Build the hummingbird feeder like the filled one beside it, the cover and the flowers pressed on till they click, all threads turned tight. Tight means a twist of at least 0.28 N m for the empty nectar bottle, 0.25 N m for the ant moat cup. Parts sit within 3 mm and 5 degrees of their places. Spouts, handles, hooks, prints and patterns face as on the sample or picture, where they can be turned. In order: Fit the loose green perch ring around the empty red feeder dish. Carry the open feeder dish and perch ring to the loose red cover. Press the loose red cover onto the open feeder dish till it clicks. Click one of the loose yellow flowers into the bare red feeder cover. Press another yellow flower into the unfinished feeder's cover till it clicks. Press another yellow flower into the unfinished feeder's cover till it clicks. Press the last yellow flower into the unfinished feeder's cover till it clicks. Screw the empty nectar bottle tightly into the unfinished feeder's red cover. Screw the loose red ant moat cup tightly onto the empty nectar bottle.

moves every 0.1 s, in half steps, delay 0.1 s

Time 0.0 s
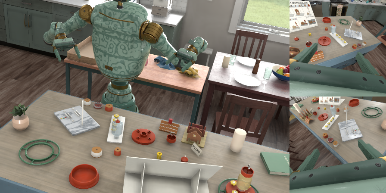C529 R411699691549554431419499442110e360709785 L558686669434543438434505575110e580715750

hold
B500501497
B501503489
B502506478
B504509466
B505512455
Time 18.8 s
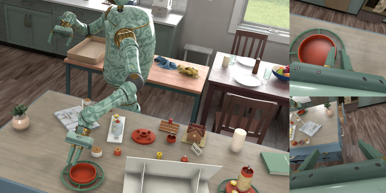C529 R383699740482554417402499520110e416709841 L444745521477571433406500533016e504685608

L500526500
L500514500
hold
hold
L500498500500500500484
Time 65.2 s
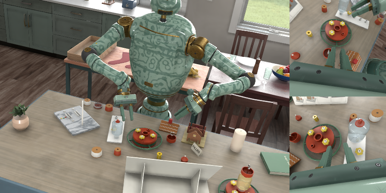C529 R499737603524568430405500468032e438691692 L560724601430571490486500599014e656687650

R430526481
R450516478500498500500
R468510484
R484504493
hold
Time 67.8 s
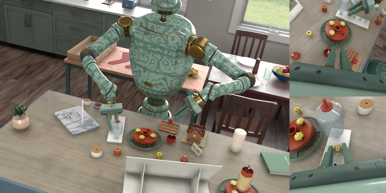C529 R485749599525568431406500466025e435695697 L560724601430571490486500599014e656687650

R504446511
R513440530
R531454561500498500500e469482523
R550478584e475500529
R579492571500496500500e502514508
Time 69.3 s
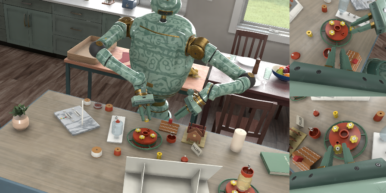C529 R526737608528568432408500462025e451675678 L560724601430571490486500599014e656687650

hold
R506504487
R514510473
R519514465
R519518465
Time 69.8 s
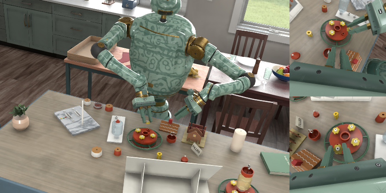C529 R528739605528568432408500462025e453676677 L560724601430571490486500599014e656687650

R514522476
R507524489
R502524499e509512499
R500524500
R498526501
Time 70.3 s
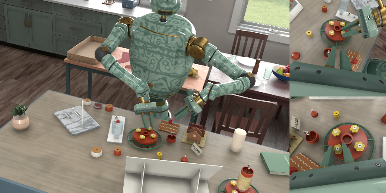C529 R531745600528568432407500462025e459681675 L560724601430571490486500599014e656687650

R499526503
R499528503
R498526501
R498518501505500501500
R498510501
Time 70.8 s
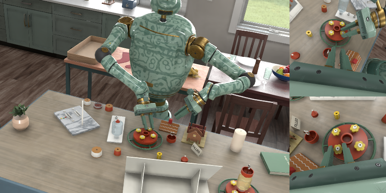C529 R531745600529566430408500462025e459683676 L560724601430571490486501599014e656687650

R498502501
R498496501
R499494503
hold
hold
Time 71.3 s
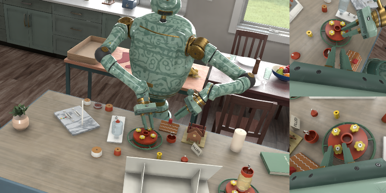C529 R531745600528568432408500462025e459681675 L560724601430571490486500599014e656687650

R500496500
R500498500
R500502500
R500508500
hold
R498506501502500499510
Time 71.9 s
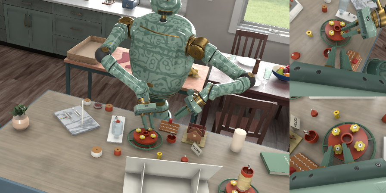C529 R531745600528567431408500462025e459682675 L560724601430571490486500599014e656687650

R499506503503500501507
hold
R501498502
R500496500 L497498502502500499540
R500482500 L483496499505494497540
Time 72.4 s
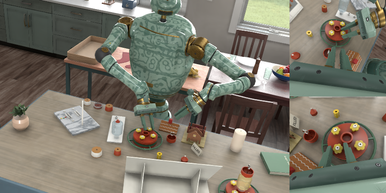C529 R531746600528568432408500462032e460682675 L560724601430571490486500599019e656687650

R499466503 L468494493509486492540e479496464
R498452513499494498500 L450492490513478487522e456520449
R498446524499486498500 L439490487517472485500e436542443
R494450541496476498500 L427488487520468483500e414550433
R492458570495464496500 L412484485524462479500
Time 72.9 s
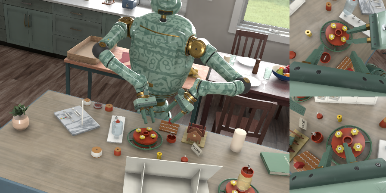C529 R530736604533567433410500456032e456676676 L550723598439578487469491595076e648690641

R489466595494452494500e418464542 L398482484528456477500
R485468609495444491500e419452548 L388478483530450473500
R486470610495442491500e427448550 L381480484531446470500e329470415
R488472598496448493500e448448542 L381484484530446468500e334434428
R490476585494456494500e466440529 L381492484528444469500e337414445
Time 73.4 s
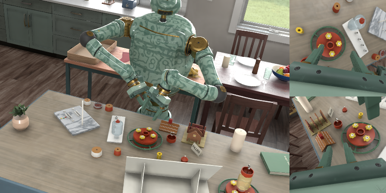C529 R527726628562560450437501422032e437665686 L522719594465593490430481568076e611695618

R492482561497468495500e486442515 L385502482524442470500e340412469
R497488541498478497500e497454506 L391512481519442470500e337418496
R498494520e503472501 L406516483513450474500e351442519
R501500509500496500500e503488498 L426518488508460479500e372460534
Re502496499 L448516494505472485500e402474535
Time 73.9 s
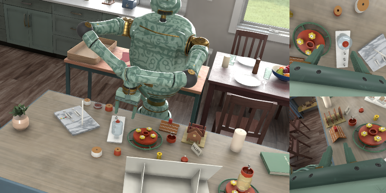C529 R525723639573557462454500411032e432654690 L495722589494600498403495524076e569674613

L465510495502482492500e434482530
L485508498501492497500
hold
L500502500501500502500
hold
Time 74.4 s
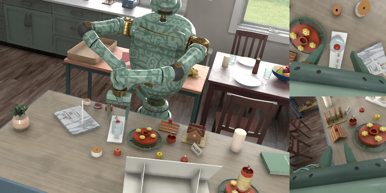C529 R526723639573557463455500411032e432654690 L488724588501600500401501513076e554670619

hold
L503512501
L504526500
L504542500
L503550501
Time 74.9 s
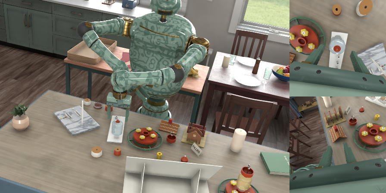C529 R526723639573557463455500411032e432654690 L489728588500600500401500513076e554672619

L502556503
L501552502
L500542500
L500530500
hold
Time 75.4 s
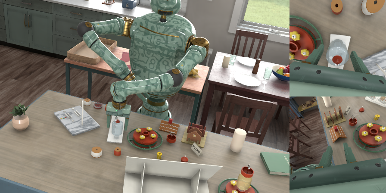C529 R526723639573557463455500411032e432654690 L489741588500600500401500513076e553679620

hold
L501498502
hold
hold
hold
L503500501500500500473
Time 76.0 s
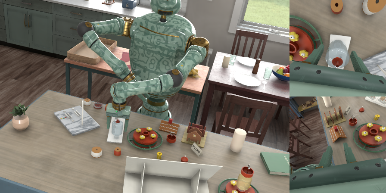C529 R526723639573557463455500411032e432654690 L489742588500600500401500513076e553680621

hold
hold
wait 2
L500500500500500500495
hold
hold
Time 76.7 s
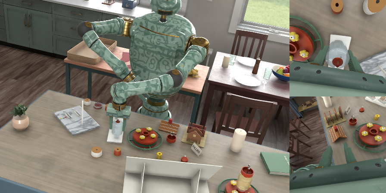C529 R526723639573557463455500411032e432654690 L489742588500600500401500513052e553680621

L500482500
L503462501498498501500
L508438502498486501500
R501498502 L519426505500470500500
L540438504500440500500
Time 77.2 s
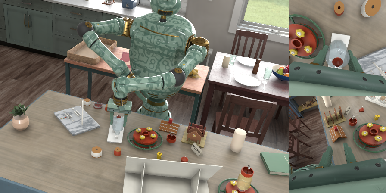C529 R526723639573557463455500411032e432654690 L490733588500600499400500506052e556677619

R499500498500500500540 L560460507502410499500
R497504488499500498540 L570472508501392502500e579500472
R493510472498498497537 L572476508501390502500e581496475
R487518454496498493500 L571482509502390499500e573500482
R481522437494498490500 L569490510502390499500e569504487
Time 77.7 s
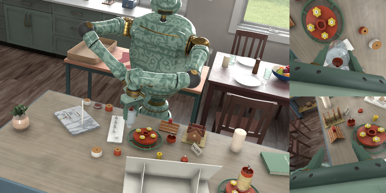C529 R525725635575555463455500410078e433654689 L506723590499600499428499431052e573674611

R474530418494498485500e536518467 L568502509502390499500e568514493
R472534405494498485500e547530461 L565510508501394502500e565514496
R472534398491498485500e549548462 L555518507501408502500e554518501
R472534402491498485500e549566469 L544520507500424500500
R474530418492500486500 L531520505502444499500
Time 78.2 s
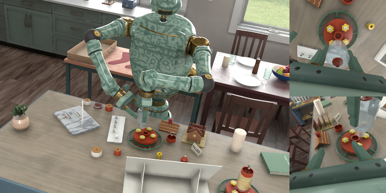C529 R518733612582543462457500410078e443660681 L522725592500600499510499400052e590677610

R478524432494500490500 L521512504502462499500
R487516450496500493500 L511506503500482500500
R492510467497500495500
R495506484498502497500 L501498502500500500500
hold
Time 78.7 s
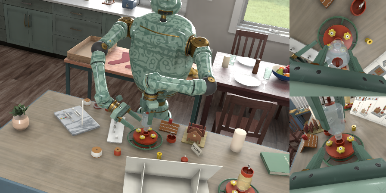C529 R514738598585534461458500409078e454675676 L525728592500600500533500405052e594681611

hold
hold
R511506498500508500500 L500510500
R522514494500516500500 L501520497
R527528491500514500500 L502522499
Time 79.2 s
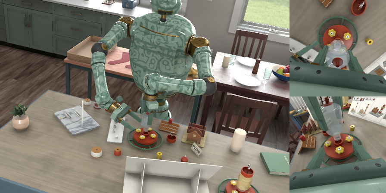C529 R515739597584534457455500411078e455676676 L525729592500600500533500405052e594681611

R526536489498508501500 L502518499
R518534492498504501500 L500516500
R508526498 L500514500
R501514502 L500512500
L500512500
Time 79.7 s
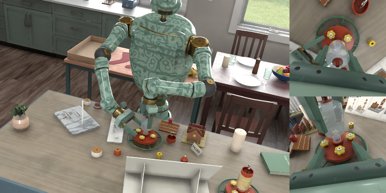C529 R519746595581534452449500414078e459682676 L525734592500600500533500405052e594684611

hold
R500508500
hold
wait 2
R498514501
R498518501
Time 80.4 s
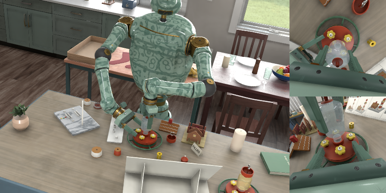C529 R520746596581533452449501414078e459683676 L525734592500600501533500405052e594684612

R498522501
R498526501
R498528501
R499528503
hold
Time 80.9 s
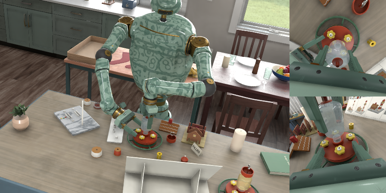C529 R519746595582531452449501414078e460685676 L525734592500600500533500405052e594684612

hold
hold
R498530501 L500506500500526500500
R498532501 L500504500500556500500
L500502500499586498500
L501502502500606500500
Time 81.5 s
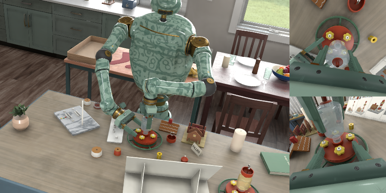C529 R520746595582530452449501414078e460685676 L525734592500600500515500401052e594683611

L501502502500618500500
L499502503499620498500
L499502503500618500500
L501502502500618500500
L501502502500618500500
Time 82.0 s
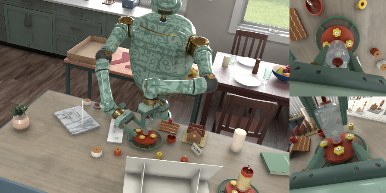C529 R520746595582530452449501414078e460686676 L525734592500600500425500434052e595676610

L502502503500620500500
L502502503500618500500
L502502503500614500500
L502502503500588500500
L504502502500560500500
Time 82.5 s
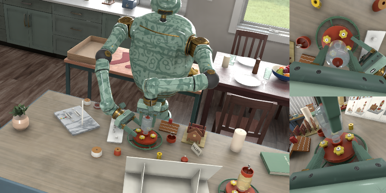C529 R519746595582530452449501414078e460686676 L525734592500600500405500530052e595671609

L504502502500544500500
L503502501500540500500
L503502501500540500500
L503502501500546500500
L503502501500570500500
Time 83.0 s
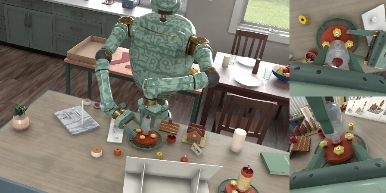C529 R519746595582530452449501414078e460686676 L525734592500600500426500568052e595668609

L503502501500598500500
L503502501499614498500
L504500500499618498500
L503500498499618498500
L503500498499620498500
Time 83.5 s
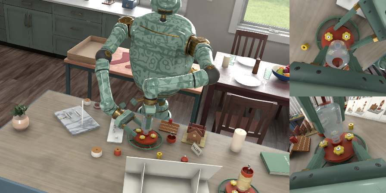C529 R519746595582530452449501414078e460685676 L525734592500600500500500600052e594665608

L502500496499620498500
L502498496499618498500
L502498496499618498500
L502498496499618498500
L501496495499620498500
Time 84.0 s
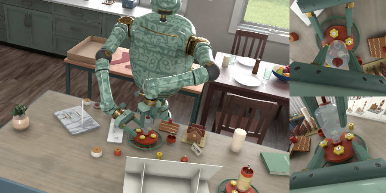C529 R519746595582530452449501414078e460685676 L525735592500600501587500550052e593660608

L500496496499616498500
L500496496499598498500
L500494496497576499500
L500494496497542499500
hold
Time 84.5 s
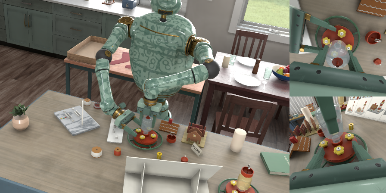C529 R520746595582530452449501414078e460685676 L526735592500600501592500462052e592657608

hold
hold
L500498496497500499512
L500500496497496499500
L501504502500474500500
